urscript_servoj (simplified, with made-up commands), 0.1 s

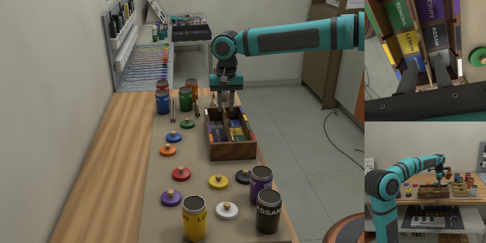R joints 8 4 96 0 80 64, 689 -81 959, 0 1 -100, 95 31 1, 29. Camera 497 961 1466, 29 -84 -47, -95 -30 -5
servoj([0.1314, 0.0621, 1.6740, 0.0072, 1.3999, 1.1187])
rq_move(189)

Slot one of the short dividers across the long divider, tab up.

servoj([0.2075, 0.1217, 1.5769, 0.0076, 1.4390, 1.0435])
